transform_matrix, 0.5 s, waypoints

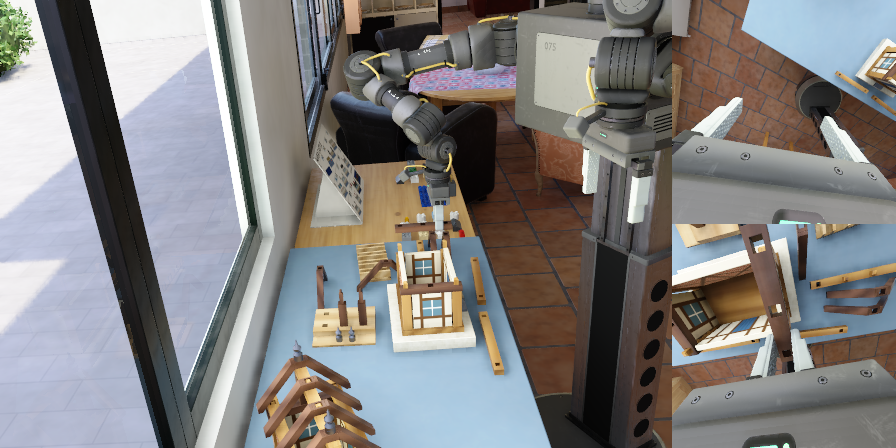R 306 -247 226, 1 0 -100, -47 -88 -1, 21. L 429 400 545, 1 0 -100, -26 -97 0, 110. Base. Camera 1196 1052 978, -38 -82 -42, -89 45 -10
right matrix: 0.881 -0.473 0.013 0.306 -0.473 -0.881 0.002 -0.247 0.010 -0.008 -1.000 0.226; gripper: 0.021
left matrix: 0.966 -0.258 0.009 0.429 -0.258 -0.966 -0.003 0.400 0.010 0.001 -1.000 0.545; gripper: 0.110
base: 0.000 0.000 0.000

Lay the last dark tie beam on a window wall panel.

right matrix: 0.881 -0.473 0.001 0.316 -0.473 -0.881 0.002 -0.246 0.000 -0.002 -1.000 0.223; gripper: 0.000
left matrix: 0.966 -0.258 -0.002 0.442 -0.258 -0.966 -0.003 0.400 -0.001 0.004 -1.000 0.540
base: -0.005 0.000 0.000
